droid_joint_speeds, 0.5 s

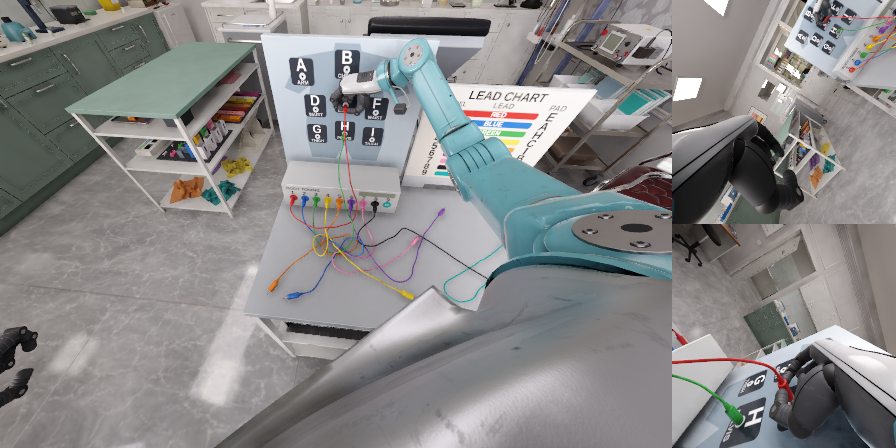R joints 58 43 -12 63 78 -68 -65, 649 -419 289, 49 2 -87, 59 73 34, 2, tips 17 35 106, 19 58 107, 6 46 62. L joints -9 21 29 128 63 -61 -45, 429 338 182, 55 -6 -83, -71 50 -50, 13, tips 18 -27 107, 17 -67 108, 7 -43 74. Torso joints 349. Base. Head -33 52. Camera 117 -41 598, 51 -34 -79, -55 -84 0

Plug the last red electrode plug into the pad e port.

[-0.09, 0.01, 0.03, 0.11, -0.06, 0.13, 0.01, 1.00, 0.003, 0.010, -0.006, 0.001, -0.008, -0.004, 0.000, -0.002, 0.000, 0.00, 0.00, 0.00, 0.00, 0.00, 0.00, 0.00, 0.87, 0.000, 0.000, 0.000, 0.000, 0.000, 0.000, 0.000, 0.000, 0.000, 0.000, 0.000, 0.000, 0.000, 0.00, 0.00]
